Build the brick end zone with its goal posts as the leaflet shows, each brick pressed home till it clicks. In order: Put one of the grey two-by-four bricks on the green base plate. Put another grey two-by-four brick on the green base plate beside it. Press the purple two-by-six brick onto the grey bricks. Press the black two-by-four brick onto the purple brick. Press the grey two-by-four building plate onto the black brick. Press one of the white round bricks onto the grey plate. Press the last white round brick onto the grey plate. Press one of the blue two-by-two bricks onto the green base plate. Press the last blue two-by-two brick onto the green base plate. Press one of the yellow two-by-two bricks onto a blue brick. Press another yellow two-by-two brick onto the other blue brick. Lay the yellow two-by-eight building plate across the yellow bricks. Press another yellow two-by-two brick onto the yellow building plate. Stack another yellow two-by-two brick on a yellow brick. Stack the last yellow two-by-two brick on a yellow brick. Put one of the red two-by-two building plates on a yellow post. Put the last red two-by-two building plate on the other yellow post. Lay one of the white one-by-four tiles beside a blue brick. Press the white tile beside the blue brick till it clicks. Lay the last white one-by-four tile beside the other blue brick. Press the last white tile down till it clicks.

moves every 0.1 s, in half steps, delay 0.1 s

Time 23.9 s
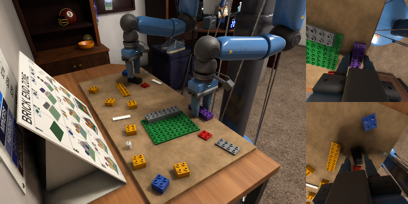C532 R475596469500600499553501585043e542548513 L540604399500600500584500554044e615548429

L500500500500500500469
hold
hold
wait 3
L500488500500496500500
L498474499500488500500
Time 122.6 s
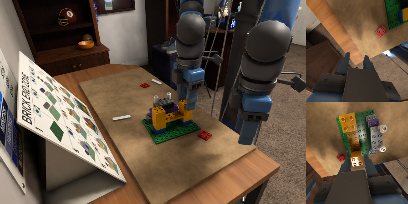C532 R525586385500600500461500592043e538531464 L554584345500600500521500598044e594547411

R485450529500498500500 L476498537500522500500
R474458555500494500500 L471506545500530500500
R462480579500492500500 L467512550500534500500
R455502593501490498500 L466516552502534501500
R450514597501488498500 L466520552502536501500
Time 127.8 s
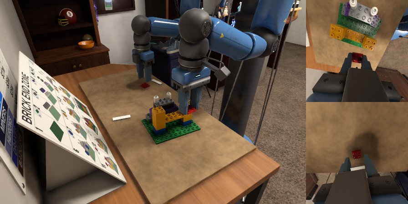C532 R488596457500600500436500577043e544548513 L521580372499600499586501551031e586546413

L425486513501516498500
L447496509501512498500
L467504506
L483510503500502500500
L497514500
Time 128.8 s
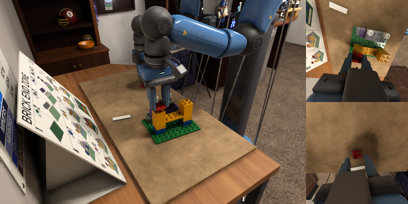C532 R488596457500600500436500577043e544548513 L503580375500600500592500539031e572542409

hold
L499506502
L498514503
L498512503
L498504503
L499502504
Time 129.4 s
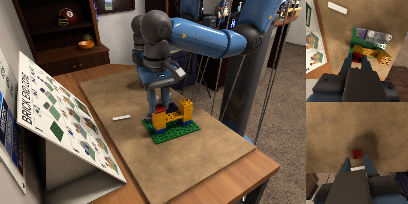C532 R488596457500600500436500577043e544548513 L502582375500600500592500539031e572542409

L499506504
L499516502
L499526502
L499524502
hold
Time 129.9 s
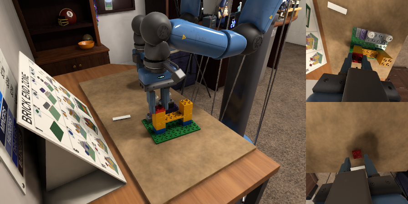C532 R489596457500600500436500577043e544548513 L502583375500600500592500539031e572542409

hold
hold
R497518498 L500512500
R497534498 L502502501
R498536499 L499500502
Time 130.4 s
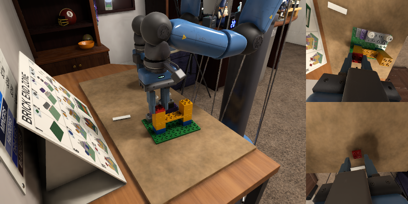C532 R489598457500600500436500577043e544548513 L502583375500600499592500539031e572542409

R500528500 L499498502
R502518501
R502510501
hold
R500502500
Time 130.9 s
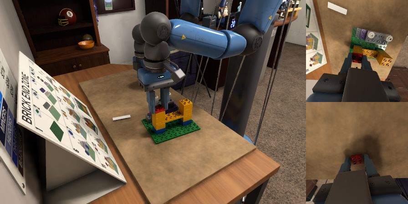C532 R488605457500600500436500577043e544548514 L502583376500600500592500539031e572542410

R500500500500500500460 L500498500500500500513
R500500500500500500460
R500500500500500500460
hold
R500498500500500500463
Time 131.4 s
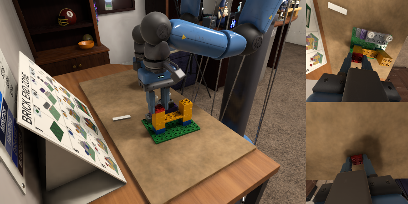C532 R488605457500600500436500577031e544548514 L502583376500600499592500539040e572542410

hold
R500500500
hold
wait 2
R503480495 L503478500499500504500
R508458486500502500500 L511456495497504508500
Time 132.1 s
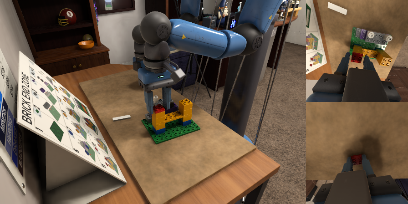C532 R488605457500600500436500577031e544548514 L502583376500600500592500539044e572542409

R516448467500506500500 L544458486495514507500
R525444449500508500500 L576472478495522507500
R534446434500508500500 L595486471493528507500
R538454421500510500500 L604496470492530504500
R540460418500510500500 L607504469493530500500
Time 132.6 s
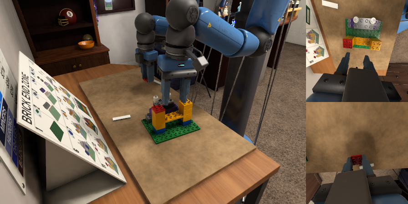C532 R494592446500600500440500580031e541548509 L516574371492600496597508525044e584546413

R540464418500510500500 L607508469492530497500
R538468417498508499500 L607510472493530495500
R538472417500508497500 L604514473497530493500
R541474417498510499500 L600520475501528491500
R542474415500510500500 L592524476502526490500
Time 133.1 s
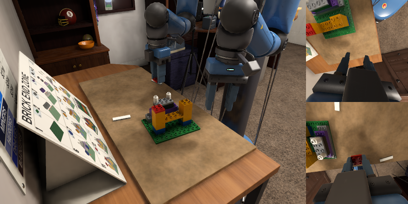C532 R505582423500600500448500585031e537545493 L545576363492599493600507496044e600548422

R541476414500510500500 L571528482505520489500
R541478414498508499500 L551530487507516490500
R541482414498508499500 L529524493507510493500
R539484415500510500500 L513516499505502496500
R537490426500508500500 L503508500
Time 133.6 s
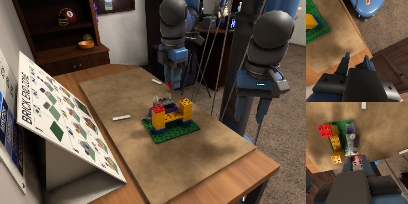C532 R516576399500600500456500590031e536537474 L563583359499600499598501478044e603549425

R532500437497506500500 L500504500501500498500
R520510458497504500500
R510516478498502499500
R504518491
R501514498
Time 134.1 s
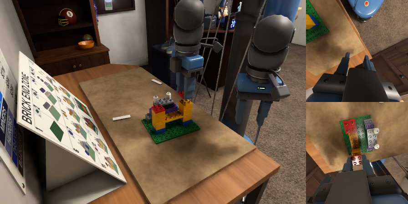C532 R523577385500600500461500592031e538530463 L563584359500600500598500478044e602549425

R500510500
R500506500
hold
hold
R502508504
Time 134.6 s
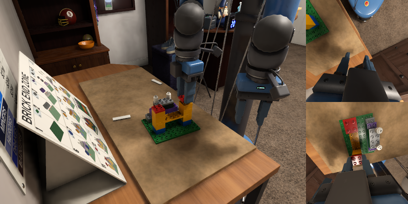C532 R524580384500600500461500592031e538530463 L563584359500600500598500478044e602549425

R504514505
R505512503
hold
R503502502
R503506502
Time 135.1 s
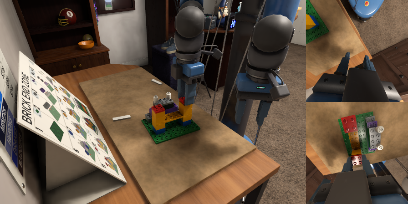C532 R524582385500600500461500592031e538531463 L563584359500600500598500478044e602549425

R503516502
R502526501
R502524501
hold
hold
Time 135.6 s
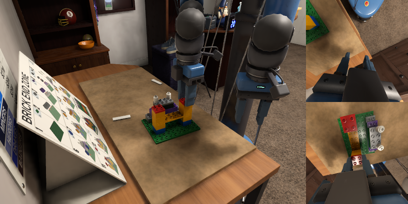C532 R524583385500600499461500592031e538530463 L563584359500600500598500478044e602548425

hold
R502510501 L500500497
R502502501500500500512
R502498501
hold
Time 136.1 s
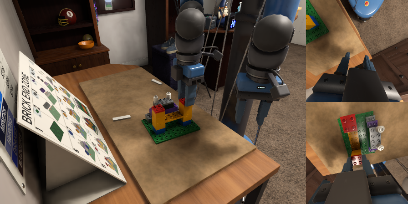C532 R524583385500600499461500592031e538531464 L563584359500600500598500478044e603549425

hold
hold
hold
R500496500
R499478502
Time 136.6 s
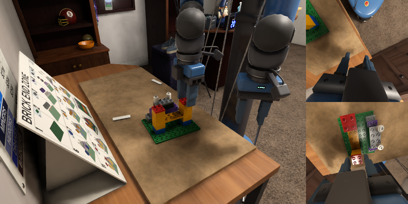C532 R525583385500600499461500592043e538531464 L563584359500600500598500478044e602549425

R495458507500504500527
R483450525500514500500
R470452547498526499500 L499498504
R458462563496534499500 L490488518499502502500
R451476571493536500500 L479478534496506502532
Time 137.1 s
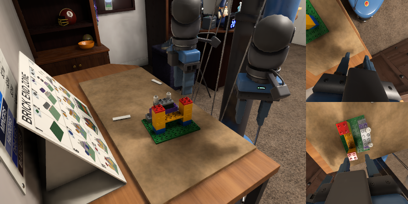C532 R521572390500600499471501596055e537533467 L563584359500600500598500478044e603549425

R447484575492536501500 L466482556496510502500
R447488575490536500500 L456490574498512503500
R447492575489536502500 L449496587499514502500
R449494574491534503500 L446500592502514501500
R447496573492534501500 L448504593503516500500
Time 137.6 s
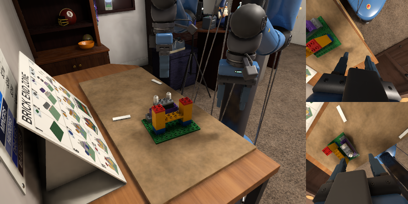C532 R508568408498600490501510600070e535542485 L555581373498600497596501471052e608548430

R446498574493536503500 L446506592503516500500
R447500575494536501500 L445508593503516500500
R447500575494536501500 L445508593503516500500
R446500577496536502500 L446510594504516498500
R446500577499534502500 L445510593504514498500
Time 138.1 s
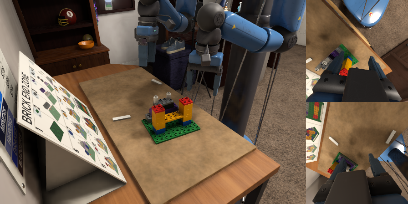C532 R492567431492598484537518591070e536546500 L538582401499600499589500455076e611548427

R446502577500534500500 L445510593501514498500
R446504577500536500500 L445510593502516501500
R446504577500536500500 L445512593502516501500
R449504577501536498500 L444514590502516501500
R448504578501536498500 L443514592502516501500
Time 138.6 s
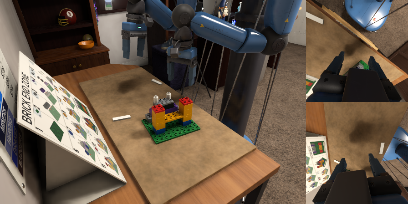C532 R479568450487598486563519575070e538548508 L525585424500600500583499444076e600549424

R448506578501534498500 L445516593502516501500
R448510578502536497500 L445518593502516501500
R449510577503536495500 L445518589500514500500
R454512573502532497500 L448520581500514500500
R457514565503530500500 L455524571502512501500
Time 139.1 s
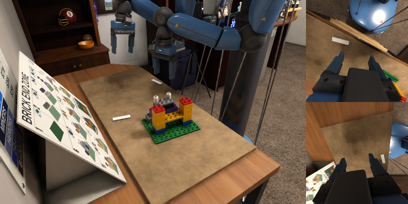C532 R464570472486599491585516550070e535547511 L510589449500600499573500432076e584547429

R466516552503526500500 L468524553502510501500
R476518537502518501500 L482522533502506501500
R487516522500510503500 L491516516
R493512510 L495508507
R498506503500500500500
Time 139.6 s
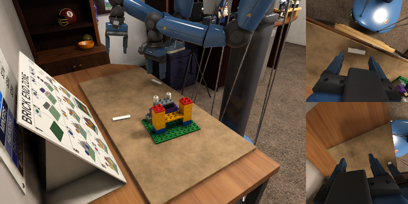C532 R455574487486599495595515529070e533547512 L501596464500600499567500426076e575544434

R500502500
hold
hold
L501518498
L501532498
L501534498
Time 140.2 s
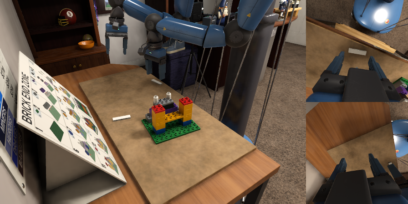C532 R454575487486599495595515528070e533547512 L501598464500600500567500426076e575544434

L500526500
L500518500
L500510500
L500504500500502500500
hold
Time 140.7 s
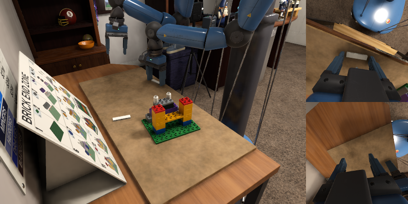C532 R454575487486599495595515528070e533547512 L501604464500600500567500426076e575544434

hold
L500500500500500500460
L500500500500500500460
L500500500500500500460
L500498500500500500460
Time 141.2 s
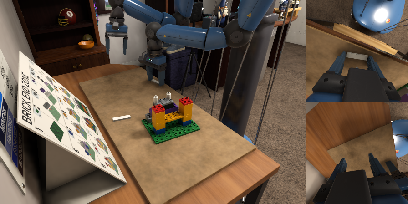C532 R454575487486599495595515528070e533547512 L501605464500600500567500425068e575544434

L500500500500500500490
L500500500500500500490
L500500500500500500490
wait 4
L503480492500494500500
L505458482500488500500
L512450462500480500500
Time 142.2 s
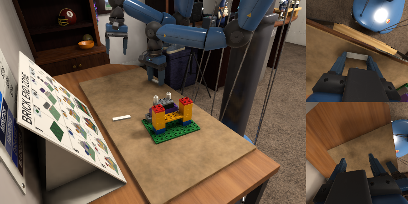C532 R454575487486599495595515528070e533547512 L501604464500600500567500426063e576544434

L516448443500472500500
L520454426500468500500
L522460416498466499500
L523466411500466497500
L524468410498466499500
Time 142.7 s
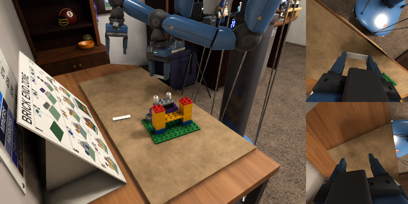C532 R454575487486599495595515528070e533547512 L506590447499600500585501447063e582546428

L524472410498464499500
L524474410500464500500
L522476408500466503500
L524478407498466506500
L522480406497466508500
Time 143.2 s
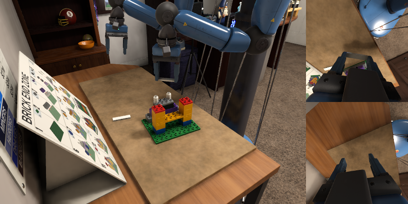C532 R454575487486599495595515528070e533547512 L512582422499600501597501477063e589548423

L522480406497466508500
L522482406497466508500
L522484406497466505500
L522486406497464505500
L523488404498464503500
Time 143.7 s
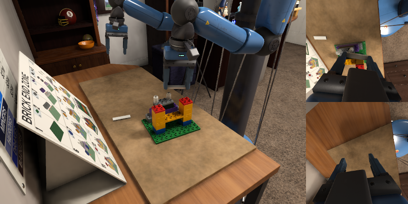C532 R454575487486599495595515528070e533547512 L518577399492600498599508506063e593548421

L523496404500466500500
L524510410501468496500
L516544438502478494500
L508576471503490492500
L506584492504498491500
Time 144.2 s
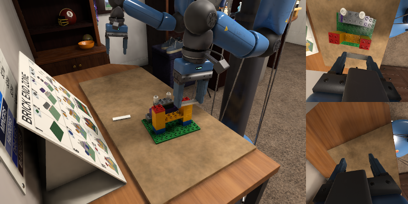C532 R454575487486599495595515528070e533547512 L524580373494600497592507538063e591548417

L503576500503500492500
L500556503503500495500
L502536501
L500524500
L500516500
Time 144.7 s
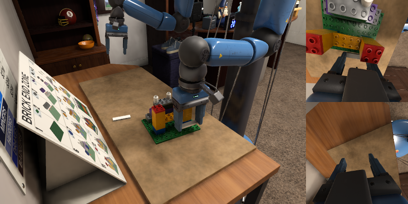C532 R454575487486599495595515528070e533547512 L525597372500600500592500539063e591548416

L500510500
L500506500
hold
hold
hold
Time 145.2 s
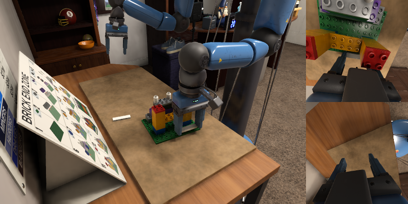C532 R454575487486599495595515528070e533547512 L525600372500600500592500539063e591548417

L499506504
L498512506
L499510504
L500504503
L500502503
L499502504
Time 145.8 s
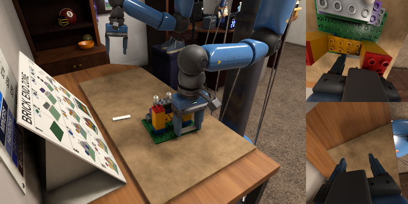C532 R454575487486599495595515528070e533547512 L525602373500600500592500539063e592548417

hold
L499502504
hold
L499504502
L499504502
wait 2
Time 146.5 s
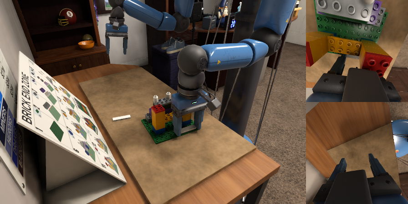C532 R454575487486599495595515528070e533547512 L525602373500600500592500539063e592548417

L499502502
L499500502500500500512
hold
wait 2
L500496500
L500490500
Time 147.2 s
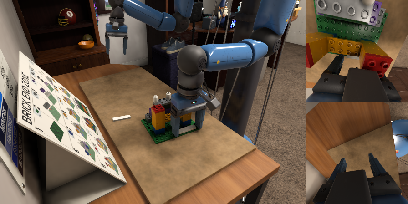C532 R454575488486599495595515528070e533547512 L524602374500600500592500539075e592548417

L500484500
L502488501
hold
L500500500
L500500500500500500461
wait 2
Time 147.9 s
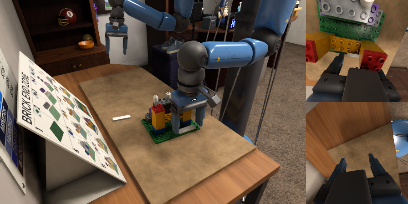C532 R454575487486599495595515528070e533547512 L525600374500600500592500539075e592548417

hold
hold
hold
hold
hold
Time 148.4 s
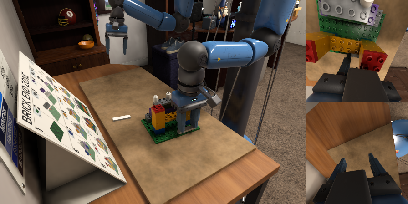C532 R454575487486599495595515528070e533547512 L525600374500600500592500539036e592548417

L500500500
L500504500
L500510500
L500514500
L500518500
L500520500
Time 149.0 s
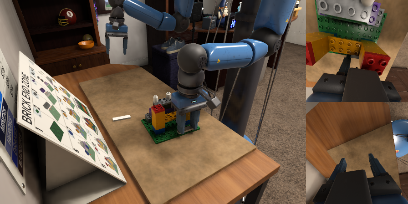C532 R454575487486599495595515528070e533547512 L525602374500600500592500539036e592548417

L500522500
hold
hold
hold
L500490500
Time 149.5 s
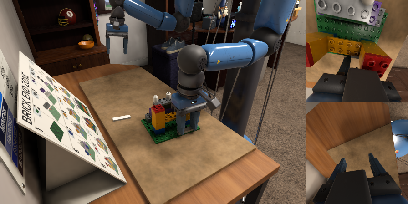C532 R455575488485599495595515528070e533547512 L525602374500600499592500539036e591548417

L500456500500500500539
L498424499498502503500
L496412502495502507500
L487408505494504508500
L474408509496506509500
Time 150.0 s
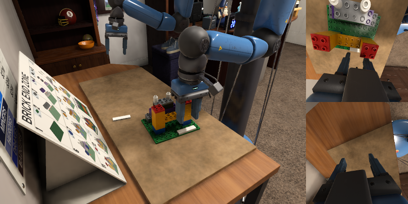C532 R454575487486599495595515528070e533547512 L524589373498600498592503538049e591548417

L450426516496506509500
L428450523497504508500
L415478531502504501500
L412500536505504493500
L412514536506504492500
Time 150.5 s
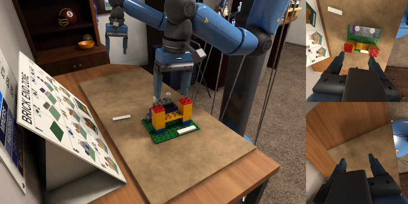C532 R454575487486599495595515528070e533547512 L509572379491600496594510534075e580545413

L414522535505506493500
L416528534503506492500
L417534532503504492500
L419542532502504497500
L423550529500506500500
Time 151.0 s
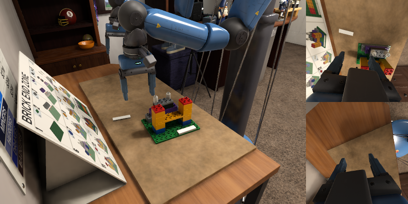C532 R454575487486599495595515528070e533547512 L487577388499600499595501530075e560537411

L437554524
L453558518502504501500
L474552509
L491540503
L497524500
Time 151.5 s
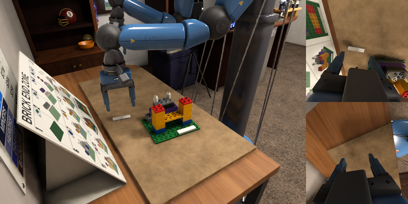C532 R454575487486599495595515528070e533547512 L470593395501600500597499526075e547529412

L500512500
hold
hold
hold
L501516498500502500500
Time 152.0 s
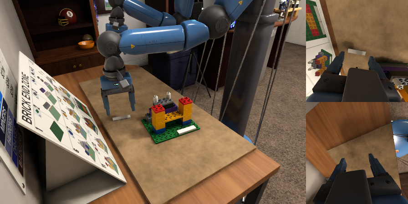C532 R454575487486599495595515528070e533547512 L469596395500600500597500526075e547529412

L500532497
L498534499
L500526500
L500516500499500502500
L500510500
